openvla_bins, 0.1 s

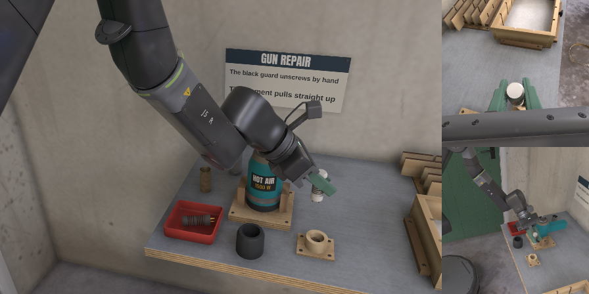R 201 71 672, 73 57 38, 7 49 -87, 23. Camera 539, 1 -87 -49

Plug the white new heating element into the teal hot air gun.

120 113 131 128 128 128 27
